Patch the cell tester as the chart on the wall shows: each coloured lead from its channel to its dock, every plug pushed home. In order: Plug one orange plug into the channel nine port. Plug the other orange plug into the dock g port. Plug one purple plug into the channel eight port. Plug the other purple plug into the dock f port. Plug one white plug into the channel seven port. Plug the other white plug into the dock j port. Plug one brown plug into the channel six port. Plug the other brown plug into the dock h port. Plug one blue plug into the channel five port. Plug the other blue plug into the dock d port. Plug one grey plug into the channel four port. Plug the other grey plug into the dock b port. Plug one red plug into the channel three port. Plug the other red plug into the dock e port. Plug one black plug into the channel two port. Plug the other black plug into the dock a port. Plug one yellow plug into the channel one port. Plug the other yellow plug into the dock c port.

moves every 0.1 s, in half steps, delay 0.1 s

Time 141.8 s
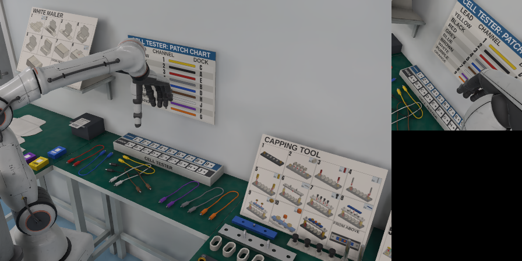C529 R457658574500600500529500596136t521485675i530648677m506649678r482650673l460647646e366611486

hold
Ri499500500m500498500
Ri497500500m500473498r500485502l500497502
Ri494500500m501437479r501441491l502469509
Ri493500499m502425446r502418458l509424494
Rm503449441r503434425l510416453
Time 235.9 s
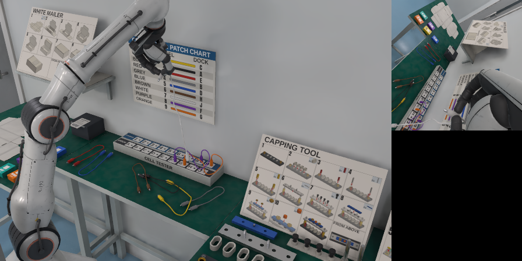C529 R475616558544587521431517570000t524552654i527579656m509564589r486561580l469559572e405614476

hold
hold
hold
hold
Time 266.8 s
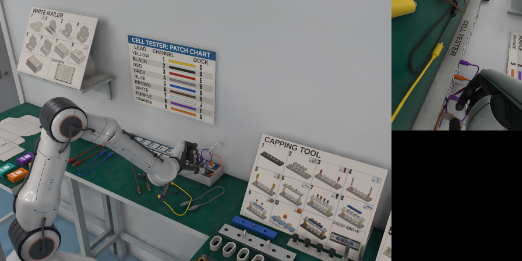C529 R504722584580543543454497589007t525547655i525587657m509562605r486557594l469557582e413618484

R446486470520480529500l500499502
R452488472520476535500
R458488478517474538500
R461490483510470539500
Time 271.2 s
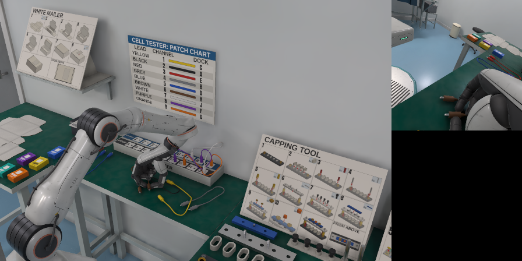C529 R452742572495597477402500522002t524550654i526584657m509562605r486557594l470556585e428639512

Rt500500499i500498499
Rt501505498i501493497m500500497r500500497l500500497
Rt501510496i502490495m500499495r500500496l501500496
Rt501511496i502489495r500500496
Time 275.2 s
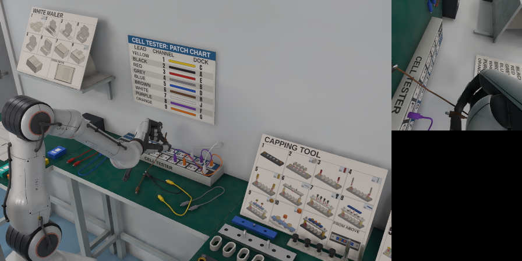C529 R471703601578537550453482587000t525552654i526579656m510564589r485561580l469560572e395612476

R545504558480520489500
R550528555484512496500
R544552544490506499500
R528558526493502502500
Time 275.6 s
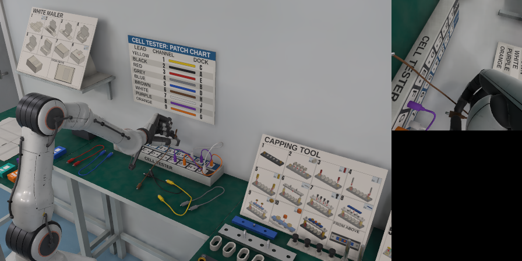C529 R482708612586538534465497594000t525552654i526579656m510564589r485561580l469560572e399615486

R509552514494500503500
R499528504
hold
R497498500
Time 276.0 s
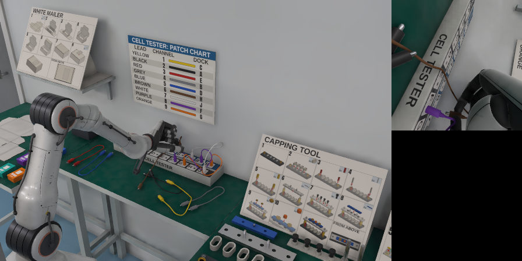C529 R484717614586540531466500594000t525552654i526579656m510564589r485561580l469560572e404619495

hold
hold
hold
hold
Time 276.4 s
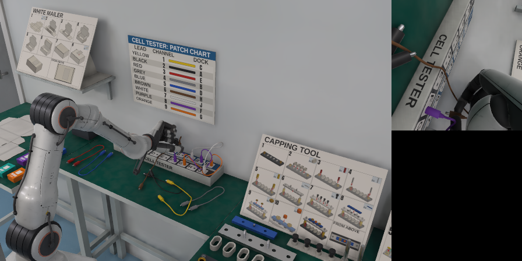C529 R484717614586540532465500594000t525552654i526579656m510564589r485561580l469560572e404619495

hold
hold
hold
hold
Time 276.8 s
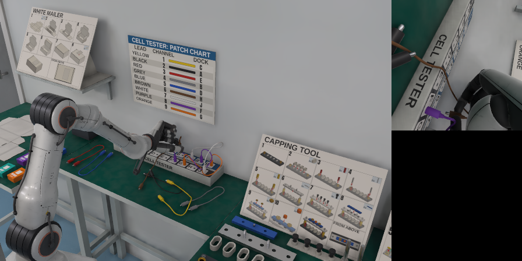C529 R484717614586540532465500594000t525552654i526579656m510564589r485561580l469560572e404619495

hold
hold
hold
hold
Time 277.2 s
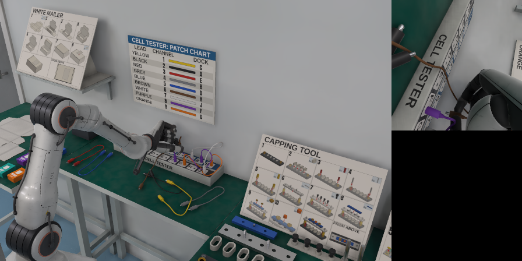C529 R484717614586540532465500594000t525552654i526579656m510564589r485561580l469560572e404619495

hold
hold
hold
hold
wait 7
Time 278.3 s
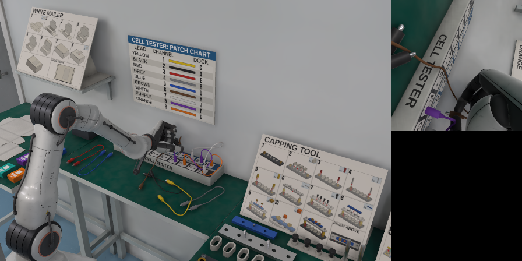C529 R484717614586540532465500594000t525552654i526579656m510564589r485561580l469560572e404619495

R507514507
R512528517
R510532512
R503520503
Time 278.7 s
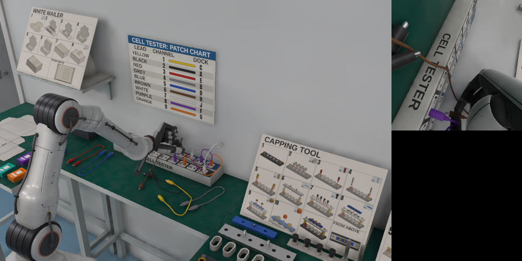C529 R485721616586540532465500594000t525552654i526579656m510564589r485561580l469560572e406620498

R500510497
R500506500
R503502503
R503500503
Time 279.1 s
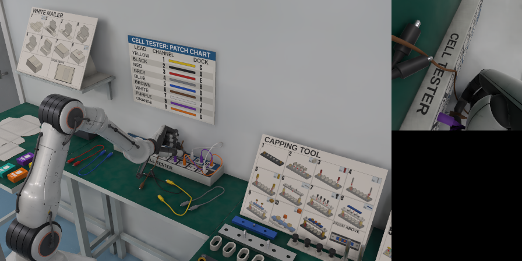C529 R486724617586540532465500594000t525552654i526579656m510564589r485561580l469560572e408622501

R504498501
hold
R501502499
R500506497
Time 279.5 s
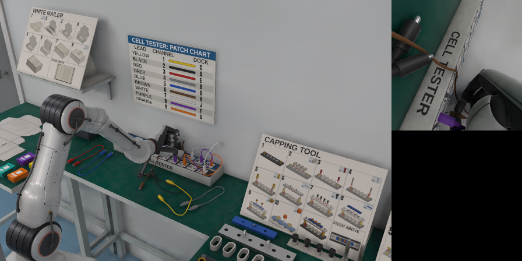C529 R487725618586540532465500594000t525552654i526579656m510564589r485561580l469560572e408622501

R500508497
R500506497
hold
hold
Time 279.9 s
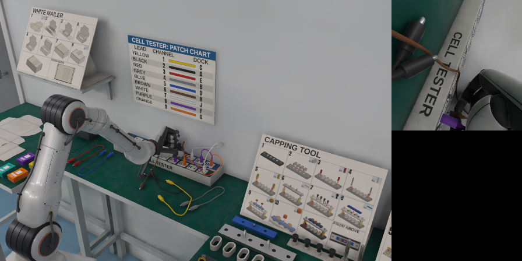C529 R487726618586540532465500594000t524552654i526579656m510564589r485561580l469560572e408623502

R501504493506502503500t501513495i502488494
R501504490510506504500t502515493i503485492
R501506490t502516493
R500508494501502501500
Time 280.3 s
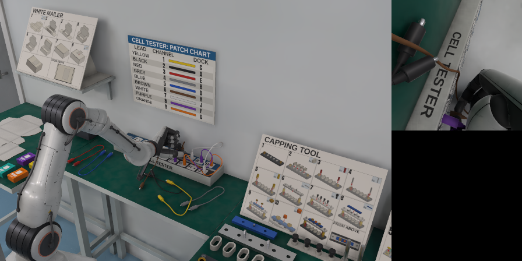C529 R487726617586540532467496594000t524553654i526580656m510564589r485561580l469560572e409623502

R500514494i502484492
R500518494
R498522493500500500500
R500524492
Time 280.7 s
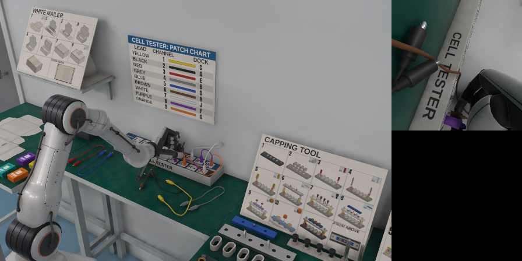C529 R487727617586540532468495594000t522553654i526580656m510564589r485561580l469560572e409623503

R501524493
R503524494
hold
hold
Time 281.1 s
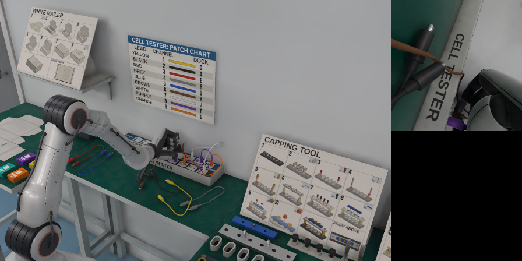C529 R486728617586539532467494594000t520554654i526579656m510564589r485561580l469560572e409624503

hold
hold
R501514496t507513494i503486493m500500501r500500501l501499501
R501508496t506505497i501494496m499499507r500497504l501498505
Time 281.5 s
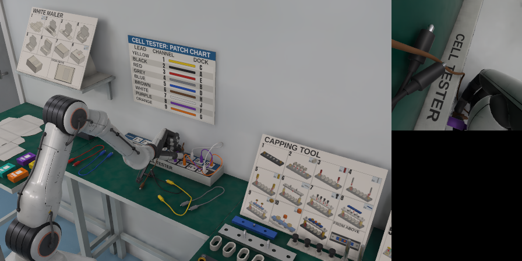C529 R486728617586539532467494594000t519554654i526579656m510564589r485561580l469560572e409624503

R501504499t505497500i500503500m499498512r500499507l501497509
R501498499t504494501i499507501m500499513r500498507l501497509
R501486499497498500500t503494501i499507501m500500508l500499503
R501472499496498499500t502495501i499505501r500500503l500500503
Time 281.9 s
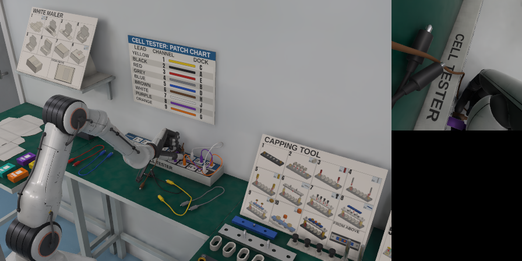C529 R486728617586540531468495595000t523550654i526583656m509561601r486559587l469556581e409624503

R501466499494498497500m500500502r500500503
R499468499493496499500t500499501i499500500r500500503
R500478497t499501500i500499500r500500503l501500502
Rt499502500r500499502
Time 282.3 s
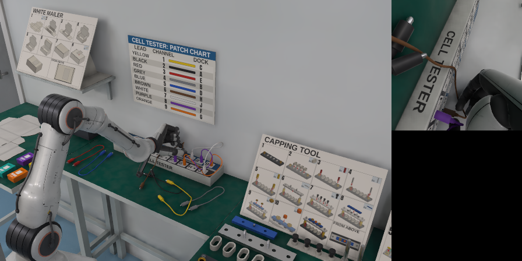C529 R486722617586541532466500594008t525546655i525587657m509562605r486558591l469556583e407621499

Ri500499500r500499502
hold
hold
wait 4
Rt500504500i501494500
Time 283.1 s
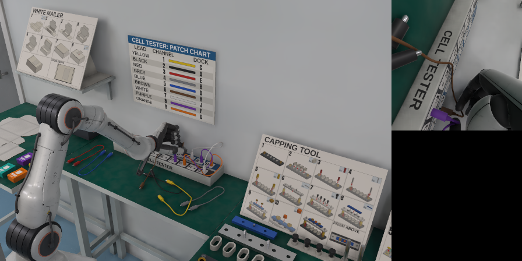C529 R487721617585541532465500594006t524547655i525587657m509562605r486557594l470556585e407621498

hold
R500500497t500504500i501494500
Rt500503500i500494500
Rt500503500i500494500
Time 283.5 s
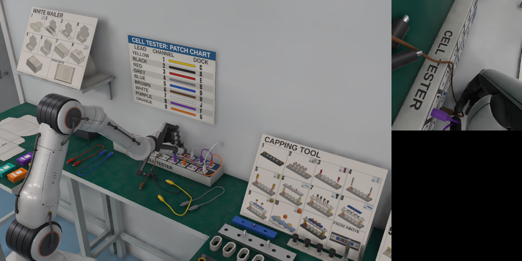C529 R487721617585541532465500594000t524552655i526580657m509562605r486557594l470556585e407621498

Rt500504499i501494499
Rt500504500i500499499
Rt501503499i501496498l500500499
Rt501507496i502491495m500500497r500501497l500500497
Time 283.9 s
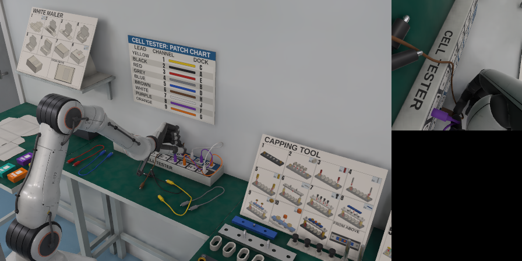C529 R487721617585541532465500594000t524555655i526577657m509562605r486557594l470556585e407621499

R499502499t501503497i501494497m500500496r500500496l501500496
R499504499t500503498m500500496r500500496
R497508497
R498512496r500501499
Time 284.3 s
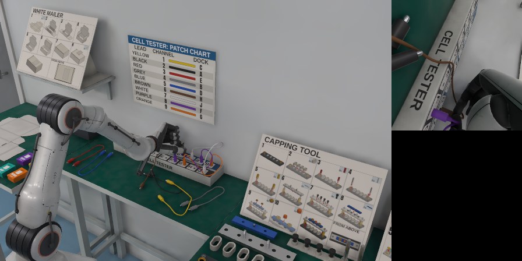C529 R487721617586541532465500594000t524554654i526575657m509562601r486557590l470556581e407621499

R498514496
R498518496
R498520493
R500516494t501505498i501494497m500500498r500500498l500501499
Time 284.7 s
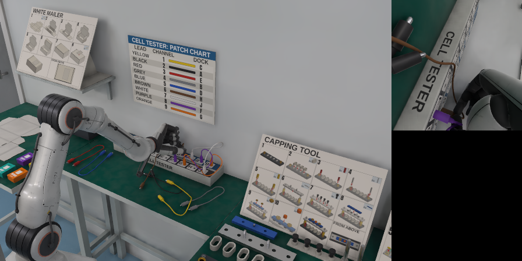C529 R486723617586541532465499594000t524554654i526576657m509562601r486558589l470556581e407621499

R500514494
Rt502506497i502492496m500500497r500501498l500501498
hold
Rt502507497i502491496r500501498l500500498
Rm500500499
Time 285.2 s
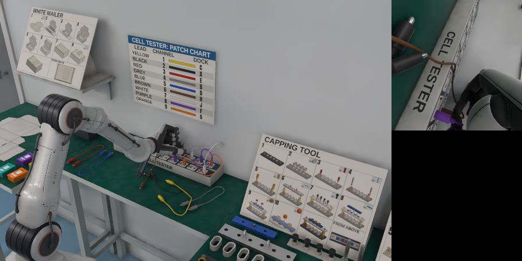C529 R486723617586540532465499594000t524554654i527576657m509562597r486559587l469557579e407621500

R500510494t501504498i500496497m500500501r500500501l501499501
R501506496t501497500i499504499m499500503r500498504l501498504
R501504499t500493501i498510500r500497505l501499506
R501498499t501492501i499511500m500500503r500498504l500500505
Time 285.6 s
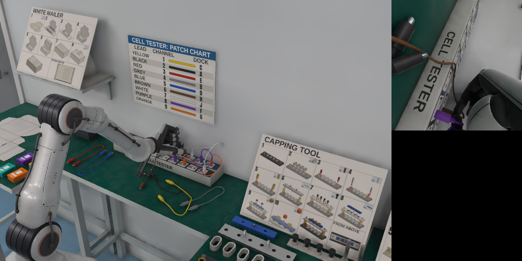C529 R486723617585541532465500594000t524553653i526578656m509562599r486557589l470555581e407621499

R500492500t500494501m500500503r500500503
R497484497t500498500i499504500m500500503
R488470495496498499500m500500503r500501502
R481454491489498500500m500500503
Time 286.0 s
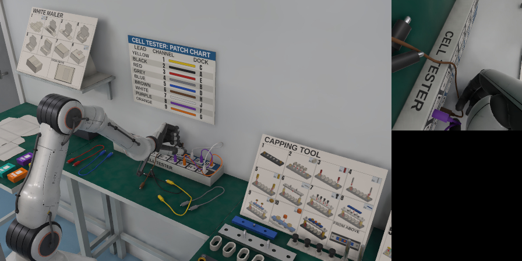C529 R486721617585541532465500594007t524546655i525588656m509562603r486557593l470556585e407621499

R470448486480496504500
R463458484473494508500i500499500
R464470486476496514500i500498500
R468478487482500519500
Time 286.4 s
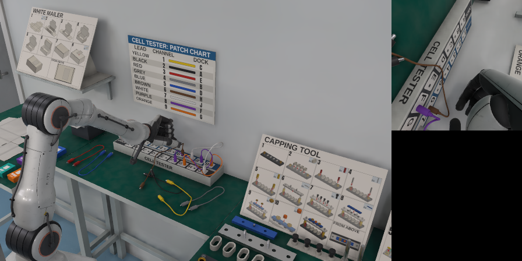C529 R479712614583548528461514591007t524546655i525588657m509561605r486557594l470556585e401616491

R474482487487502523500
R475484488488504522500
R474486484482498519500
R468486481475492518500
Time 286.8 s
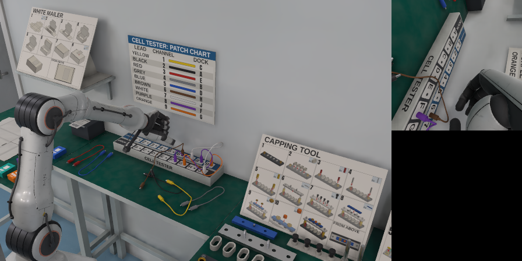C529 R473710611575563521460518590007t524546655i525587657m509561605r486557594l470556585e398615486

R465484479470486521500
R464486475467482521500
R465488473467480524500
R468490473467480527500
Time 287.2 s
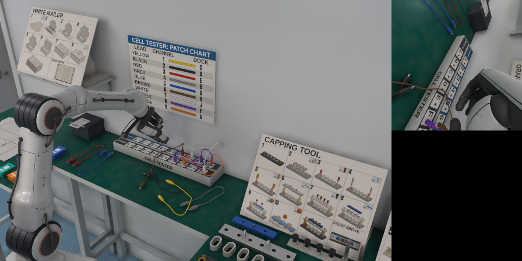C529 R465708605563576513446531578007t524546655i525587657m509561605r486557594l470556585e398614486

R472494471469480531500
R473498467472480534500
R475502466472480539500
R479508464472482542500
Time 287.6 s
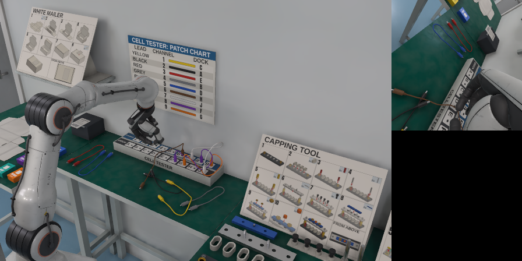C529 R457707598544590504427533560007t524546655i525587657m509561605r486557594l470556585e403617491

R486520462473484546500
R490530461475488551500
R497546459475492553500
R499556463479496549500
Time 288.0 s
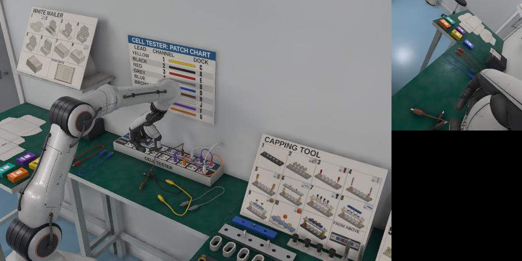C529 R452712589511599490412514546007t524546655i525587657m509561605r486557594l470556585e414624501

R495560470483500533500
R492552479487502518500
R492532488490502507500
R497510494
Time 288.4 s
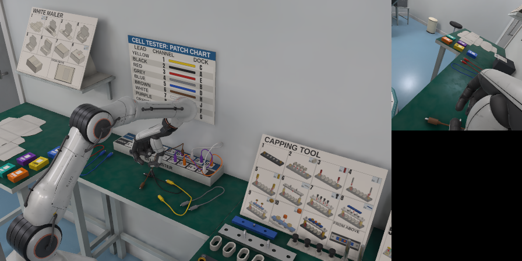C529 R450724583490597479410500544007t524546655i525587657m509561605r486557594l470556585e424634508

hold
hold
R492522485500498500500t500499500i500501500
R485542469500496500500
R485548469501496501500t500499500
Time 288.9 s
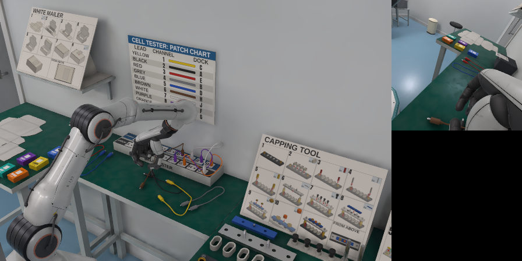C529 R449726581489597478410500544007t524546655i525587657m509561605r486557594l470556585e425634509

R489544479501496501500
R492542488500496500500
R495538490
R497534494501498499500
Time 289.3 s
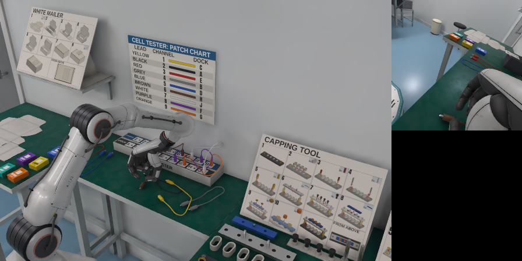C529 R446737576489597478409500541008t524545655i525588657m509562605r486557594l470556585e425634508

R498526496
R499514499
hold
hold
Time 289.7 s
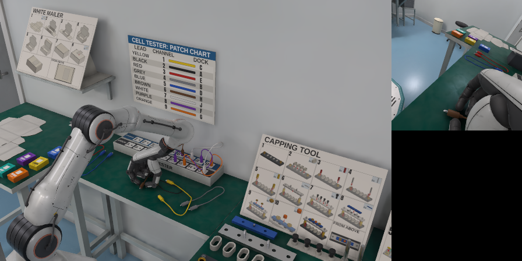C529 R446742576490597478409500541008t524546654i525588657m509562605r486557594l470556585e426635509

Rt500502500i500497500
Rt500505500i501495500
hold
R500498497i500495500
Rt500502501i500496501
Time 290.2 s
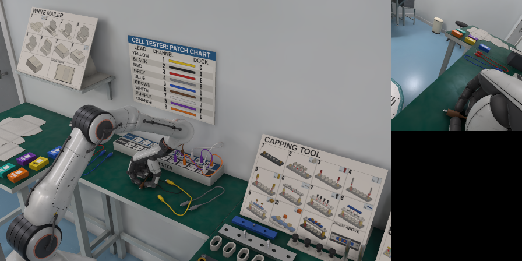C529 R446743576490597478409500541002t525550654i526584656m509562605r486557594l470556585e426635509

Ri500495500
Rt500500499i500498499
Rt501504497i501495496m500500496r499501496l501500497
Rt501509495i502491494m500499495r500500496
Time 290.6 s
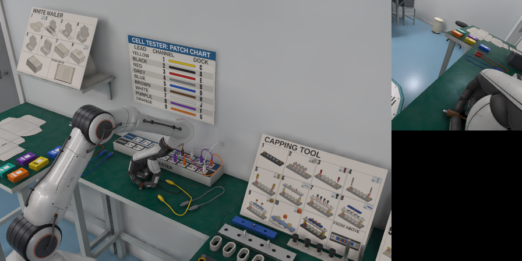C529 R446742576490597478409500541000t525550655i526581657m509562605r486557594l470556585e426635509

Rm500500495r500500496l501501496
R499494499t501510496i502491496m500500495r500500496l501501496
R499488499m500500496r500500496
R499478499m500500496r500501496l500501497
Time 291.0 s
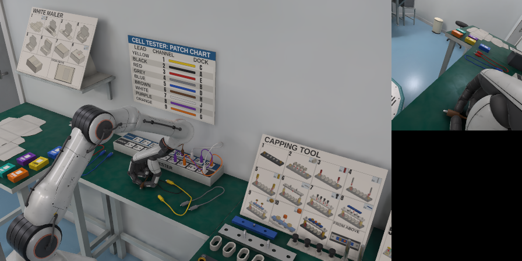C529 R446742576490597478409500541000t525551653i526579655m509562599r486557588l470557580e426635509

R499468499t501510496m500500496r500501496l500501497
R499462499m500500496r499501496l500501497
R500466500m500500496r499501496l500501497
R500478500
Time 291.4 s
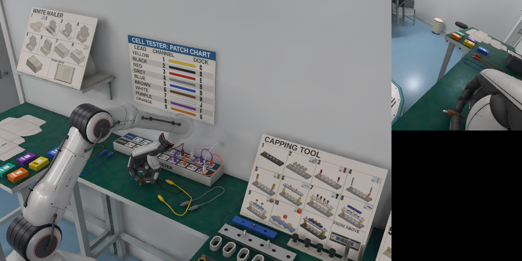C529 R446736576490597478409500541000t525552654i527580656m509562593r486558583l470558576e424633508

Rm500502498r500502498l500501498
hold
hold
Rm500501499r499502499
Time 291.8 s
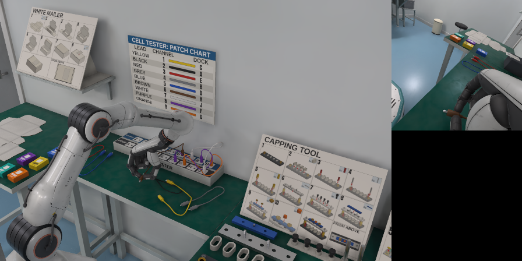C529 R446734576490597478409500541000t525552654i527580656m509563590r486560580l469560573e424633507

R497494497
R497468497504500496500
R494438497508500491500
R494420497515502481500
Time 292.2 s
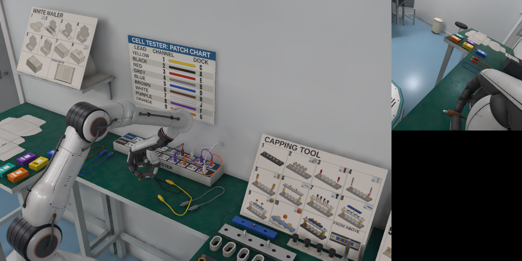C529 R446731576491597479409500541000t525552654i527580656m509564589r485561580l469560573e423631506

R501422499517506472500
R517442497520516464500
R534466496523526461500
R542480496523532461500
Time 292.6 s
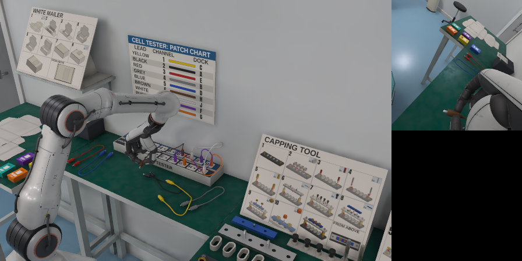C529 R450716577514599493415515550000t525552654i527580656m509564589r485561580l469560573e411620493

R542488496523532464500
R541494497524534465500
R540494498526536466500
R540494498529536469500
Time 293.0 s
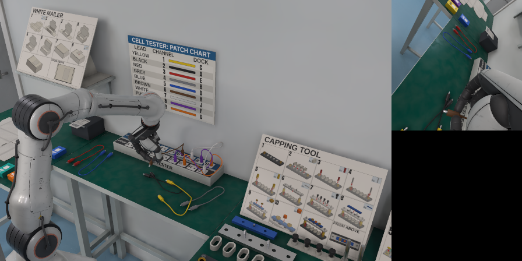C529 R460713577539592502436525573000t525552654i527580656m509564589r485561580l469560573e399613479

R538496497530534471500
R540498498529534472500
R538498500527532473500
R535498500524526474500
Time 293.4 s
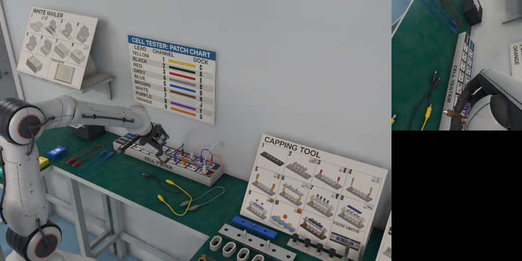C529 R470712578558581507463518591000t524552654i527580656m509564589r485561580l469560573e391611470

R534498499520520475500
R528498499516510474500
R524502500509504473500t503510496i501491496
R526504502506504473500
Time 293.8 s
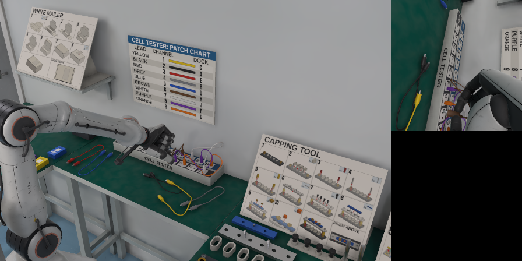C529 R478711578572568510478510597000t525552654i527580656m509564589r485561580l469560573e389610467

R529506507507504474500
R539512517515510478500
R549520526519516482500
R555528537515514487500
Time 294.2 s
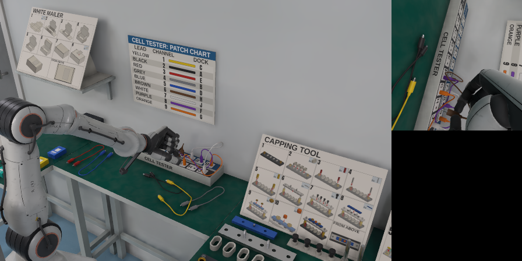C529 R486712581583555510486504599000t526552654i526580656m509564589r485561580l469560573e391611471

R556534546508510491500
R547536543
R532530533
R515514516t500510496i502489495
